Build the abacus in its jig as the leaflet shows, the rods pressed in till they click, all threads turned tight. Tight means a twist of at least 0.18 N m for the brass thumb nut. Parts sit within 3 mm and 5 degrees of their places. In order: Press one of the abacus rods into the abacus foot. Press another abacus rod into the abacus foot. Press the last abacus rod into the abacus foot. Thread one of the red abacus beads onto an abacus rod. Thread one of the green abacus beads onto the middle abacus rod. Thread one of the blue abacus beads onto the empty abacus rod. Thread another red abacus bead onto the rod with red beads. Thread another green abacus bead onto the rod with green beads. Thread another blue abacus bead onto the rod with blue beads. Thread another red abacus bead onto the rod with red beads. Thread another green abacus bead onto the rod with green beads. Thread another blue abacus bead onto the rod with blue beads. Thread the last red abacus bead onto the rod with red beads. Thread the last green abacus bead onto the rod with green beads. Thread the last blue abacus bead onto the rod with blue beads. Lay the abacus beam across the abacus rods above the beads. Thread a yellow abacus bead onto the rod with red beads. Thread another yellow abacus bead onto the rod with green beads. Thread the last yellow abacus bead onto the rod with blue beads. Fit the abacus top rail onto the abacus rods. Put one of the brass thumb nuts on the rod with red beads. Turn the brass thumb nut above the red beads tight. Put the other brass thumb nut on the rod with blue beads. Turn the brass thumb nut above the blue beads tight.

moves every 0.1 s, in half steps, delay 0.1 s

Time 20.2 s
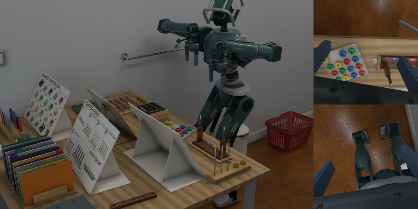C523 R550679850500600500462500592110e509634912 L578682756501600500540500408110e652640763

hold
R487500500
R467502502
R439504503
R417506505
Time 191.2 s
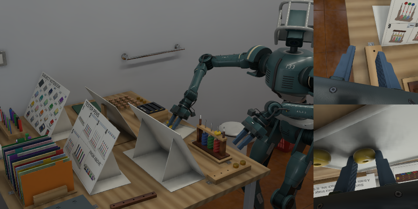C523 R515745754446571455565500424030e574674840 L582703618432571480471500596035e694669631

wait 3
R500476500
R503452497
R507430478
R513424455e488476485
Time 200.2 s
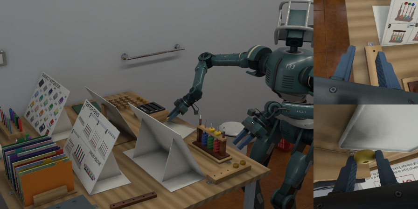C523 R513737769429571495507500400031e573671839 L582703618432571480471500596035e694669631

R542416434500490500500e485476476
R544420429500488500500e482476468
R544422429500488500500e480476458
R544424429500488500500
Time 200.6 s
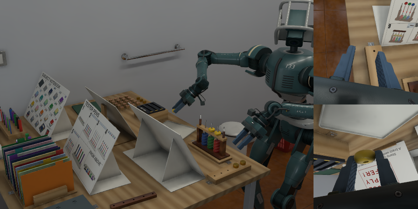C523 R521719756430571490513500401031e570666835 L582703618432571480471500596035e694669631

R547426425500488500500
R550432420502486499500
R552438415500484500500
R554448410500484500500e484474427 Le500500500
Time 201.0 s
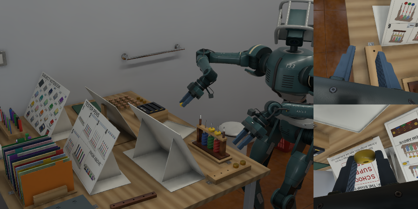C523 R532702738431571484524501403031e565661821 L582703618432571480471500596035e694669631

R556462409500484500500
R559482404500484500500
R561504403500482500500
R559522406500482500500
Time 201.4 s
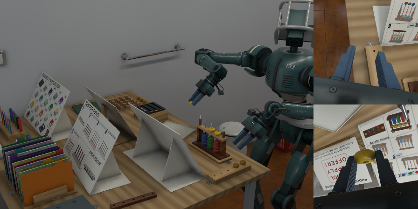C523 R543695721433571477533501406031e563658808 L582703618432571480471500596035e694669631

R556532414497484499500e506510417
R548532427497488499500
R535526445498490501500
R521516469500494500500
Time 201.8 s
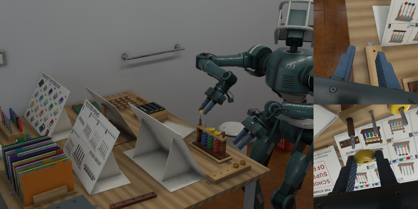C523 R554701703436571469543500410031e563660791 L582703618432571480471500596035e694668631

hold
hold
hold
R498508501
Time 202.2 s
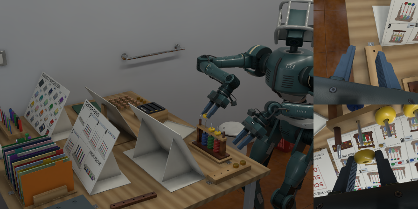C523 R556703700437571468546500411031e564661787 L582703618432571480471500596035e694669631

R498516501
R499522503
R499522503
R500522500
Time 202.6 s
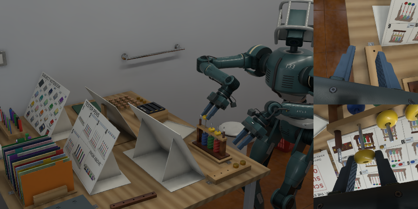C523 R556706700437571468546500411031e564664788 L582703618432571480471500596035e694669631

R500522500
R500530500
R500538500
R500538500
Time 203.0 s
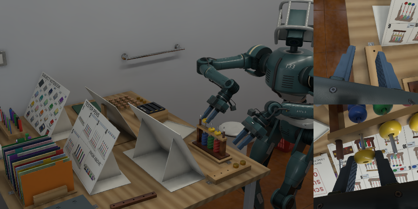C523 R556711700437571468546500411031e564667787 L582703618432571480471500596035e694669631

R500532500500500500510
R500520500500500500503
hold
hold
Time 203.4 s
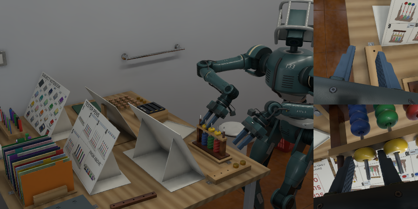C523 R556717700437571468546500411039e564669787 L582703618432571480471500596035e694669631

hold
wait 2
R516490509
R536482517
R559474523500498500500e498486501
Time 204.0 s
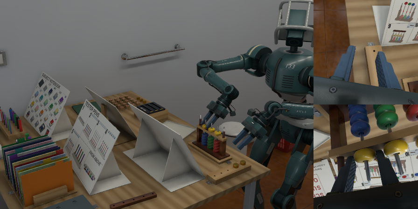C523 R558716701437571468546500411034e564669788 L582703618432571480471500596035e694669631

R577472523500492500500e499482496
R590478512500486500500
R599488498500480500500
R598494483500478500500
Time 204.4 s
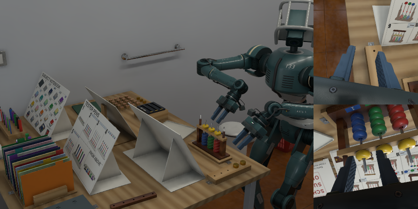C523 R575711704439571463552500415034e565667784 L582703618432571480471500596035e694669631

R594500478500478500500
R578502480500482500500
R557502486502486499500
R531502493
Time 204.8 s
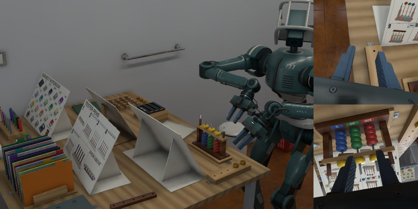C523 R591711701445570455563500422034e567668777 L582703618432571480471500596035e694669631

hold
hold
hold
R499500498
hold
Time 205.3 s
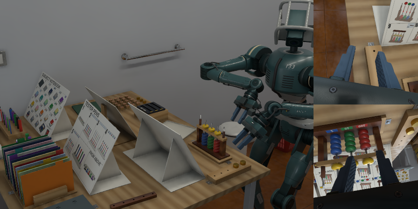C523 R595711700446571454565500424034e568668774 L582703618432571480471500596035e694669631

R500492500e500486500 L500492500e500492500
R500476500e499470503 L500476500e500478500
R500460500e499456503 L500458500e500460500
R500450500e498450501 L500450500e500450500
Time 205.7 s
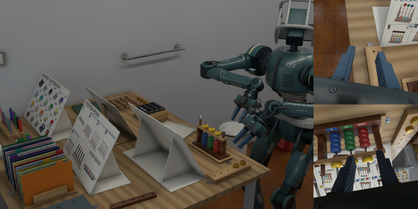C523 R595708699446571454565500424034e568663774 L582699618432571480471500596035e694664631

R500442500e498446501 L500442500e500448500
R500442500e498450501 L500444500e500450500
R500450500e499452503 L500450500e500452500
R500456500e499454503 L500456500e500454500
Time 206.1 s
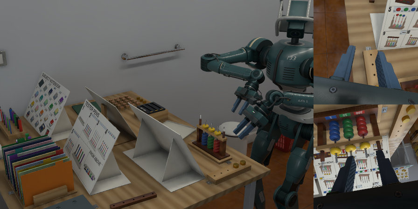C523 R595697699446571454565500424034e568655774 L582689618432570480471500596035e694656631

R500458500e500456500 L500458500e500456500
R500466500e500460500 L500464500e500458500
R500482500e501476502 L500482500e497474499
hold
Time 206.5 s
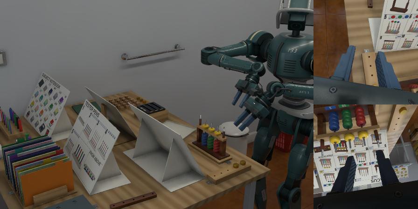C523 R595689700446571454565500424034e568645774 L582680618432571480471500596035e694647631

R500500500
hold
hold
hold
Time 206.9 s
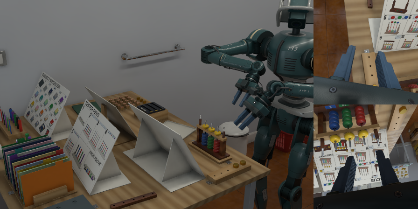C523 R595688700446571454565500424034e568645774 L582680618432571480471500596035e694646631

B500501499
B500503499
B500505498
B500507496
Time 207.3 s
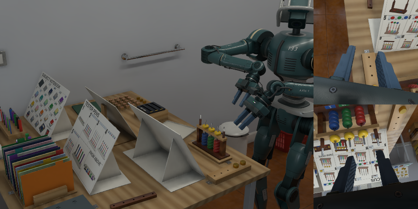C523 R595688699446571454565500424034e569645774 L582680618432571480471500596035e694646630

B500509494
B500511493
B500513493
B500516492
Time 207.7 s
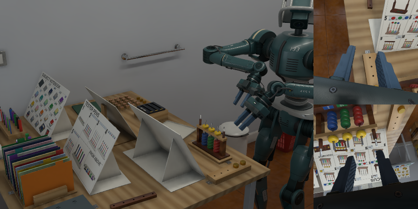C523 R596688698446571455564500423034e571645773 L582680616432571481473500596035e694646628

B500518490
B499520489
B499521488
B500524487
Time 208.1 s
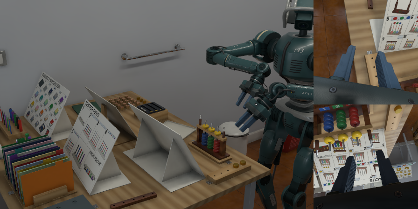C523 R599688694444571457562500421034e575645770 L582680613431571483476500597035e695646622

B500526485
B500528484
B500528484
B500530483
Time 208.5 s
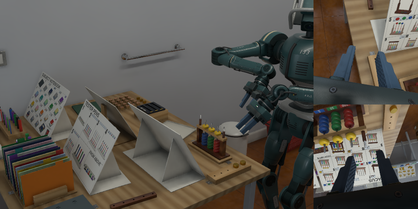C523 R603688688442571460558500418034e583645764 L582680608430571486481500598035e695646610

B500532482
B500534480
B500535480
B500537479
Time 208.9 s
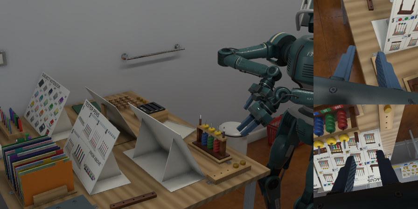C523 R606688682440571462554500416034e589645760 L581680603430571490485500599035e694646602

B500538479
B500538479
B500539478
B500540477
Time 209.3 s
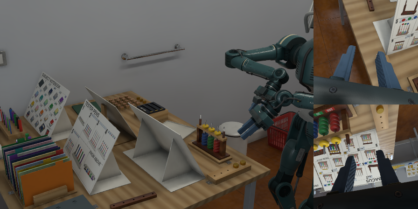C523 R611688673438571467548500412034e600644751 L580680596429571494492500600035e693646585

B500541477
B500542477
B500542476
B500542476
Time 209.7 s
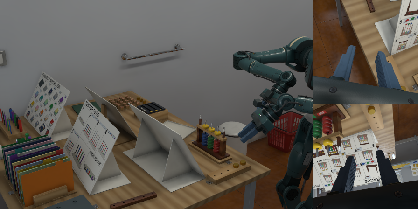C523 R614688663436571471542500409034e609644742 L579680589429571499499500600035e690646570

B500543476
B500543476
B500543476
B501542476
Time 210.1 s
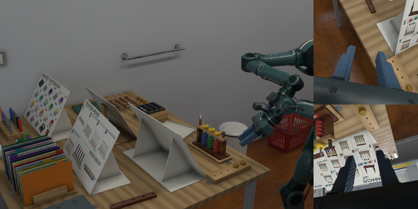C523 R617688654434571475535500406034e618644733 L577680582429571504506500600035e687646555

B501542476
B500542476
B500542477
B500541477
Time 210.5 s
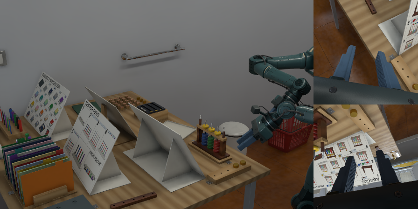C523 R619688645433571479530500404034e624644725 L575680576430571509512500599035e683646545

B500540477
B500539478
B500539478
B500538479
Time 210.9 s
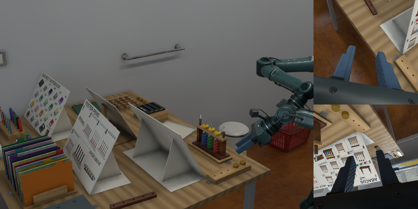C523 R621688636431571484523500403034e631644716 L572680570430571513518500598035e678646531

B500536480
B500535480
B500533481
B500532482
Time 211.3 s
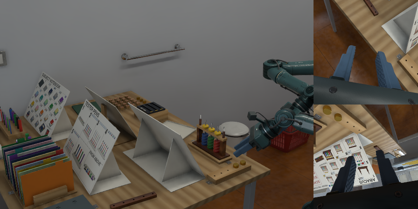C523 R622688627430571488517500402034e636644706 L569680564431571517524500597035e673646519

B500530483
B500529483
B500527484
B500526486
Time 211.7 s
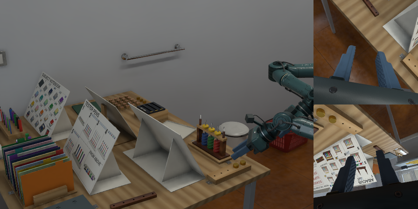C523 R623688620430571492512500401034e641644698 L567680560432571521529500596035e668646509

B500524487
B500522488
B499520489
B499518490
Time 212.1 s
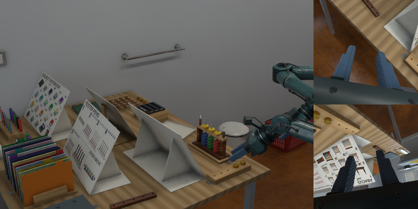C523 R623688614430571494509500400034e644644691 L564680556433571523532500595035e664646502

B500515491
B500513492
B500511494
B500509495
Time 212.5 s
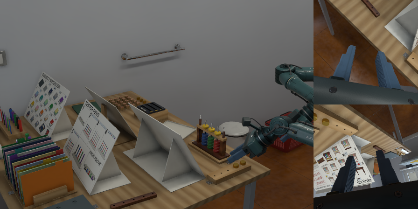C523 R623688611430571496506500400034e646644687 L563680554434571525535500594035e661646497

B500507496
B500505497
hold
B501501499
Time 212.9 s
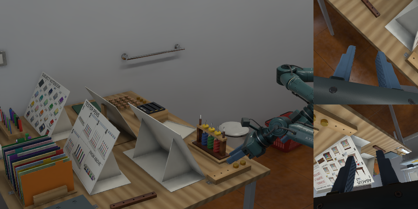C523 R623688609430571497505500400034e647644685 L562680553434571525536500593035e659646495

B502503498
B504505496
B507508495
B510511493
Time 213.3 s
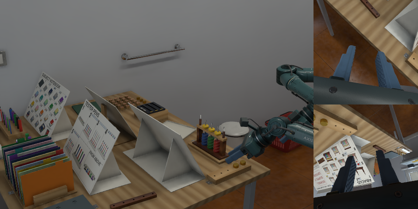C523 R622688609429571497504500400034e646644684 L561680553434571526536500593035e658646494

B512514491
B514516488
B516518487
L500500500 B518521485
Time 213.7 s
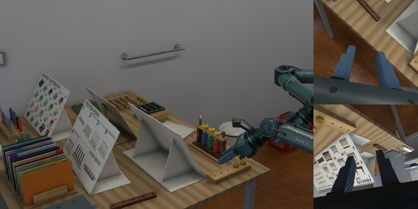C523 R616688606429571499502500400034e643644681 L554680552435571528539500592035e650646491

B520523484
B522526482
B524528481
B526529479
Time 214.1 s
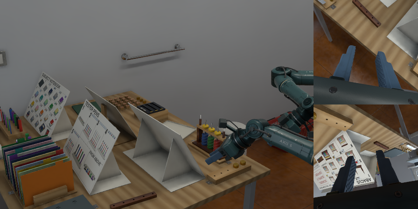C523 R607688602429571502497500400034e638644676 L542680552436571531543500590035e636646486

B528531478
B530533477
B531534476
B532535475
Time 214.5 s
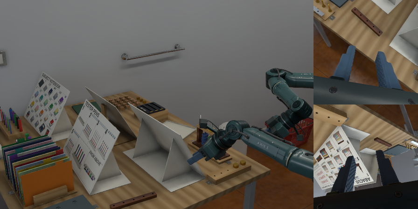C523 R595688598430571507490500400034e631644670 L527680551438571535549500587035e617646480

B533537473
B534538473
B535539472
B536540472
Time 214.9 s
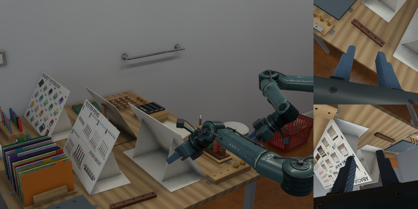C523 R578688594431571513482500402034e619644661 L506680553442571540556500583035e587646474

B537541471
B536541471
B537541471
B537541471
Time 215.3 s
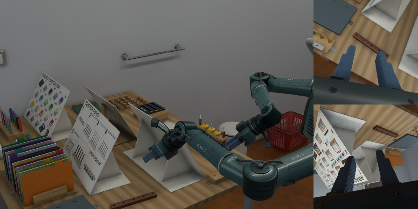C523 R561688591432571519474500404034e608644655 L486680556445571545563500577035e560646470

B537541471
B537541471
B536540471
B536540471
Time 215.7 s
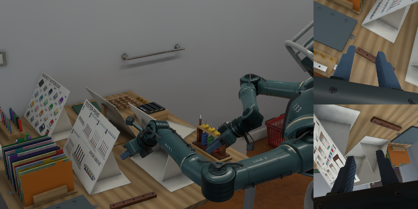C523 R546688589434571524467500406034e599644650 L469680560449571549569500573035e539646469

B535538472
B534537474
B533537474
B531536475
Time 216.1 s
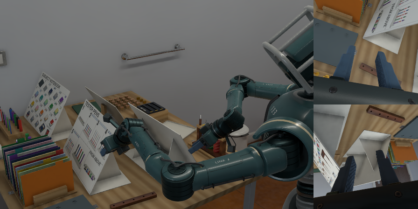C523 R530688589436571529459500409034e587644646 L450680567453571553574500567035e513646470

B531535475
B529532477
B528531478
B525528480
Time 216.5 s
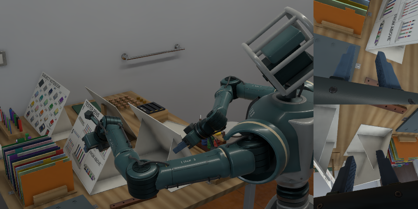C523 R515688590438571533453500412034e576644642 L435680573457571556579500561035e490646473

B523527481
B522525483
B520523484
B518520486
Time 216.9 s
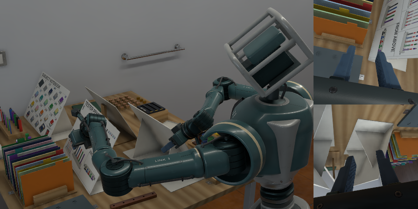C523 R505688591440571537448500414034e568644640 L423679578460571558582500557035e473646475

B515517487
B514515489
B511513491
B509511493
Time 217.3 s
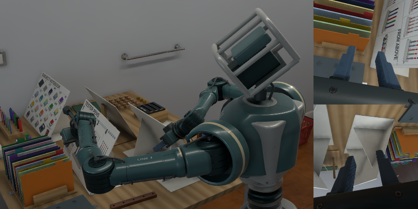C523 R497688593441571539445500416034e561644639 L415680583462571560584500554035e459646479

B506508495
B504505497
hold
hold
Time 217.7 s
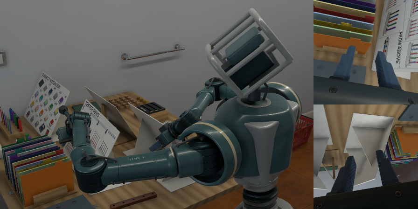C523 R495688593442571540444500417034e560644638 L413680584463571560585500553035e455646479

hold
R495510498499494496500
R490520495495488491500
R483532494493480486500
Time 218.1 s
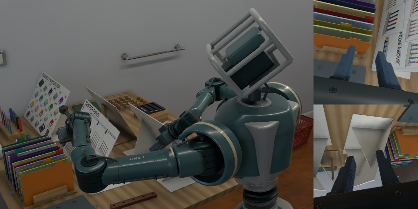C523 R494690592442573536448501415034e560645639 L413680584462571560585500553035e455646479

R480540492492474484500
R478544491491470482500
R478546491491470480500
R480546492491470480500
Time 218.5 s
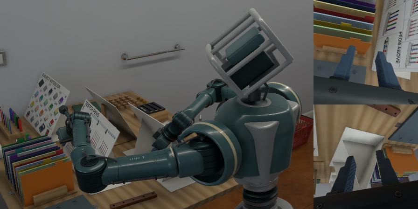C523 R489699591447582521465501406034e562647640 L413680584462571560585500553035e455646479

R480546492492470479500
R480544492494470479500
R479542490497470480500
R480544492497470480500e483502487
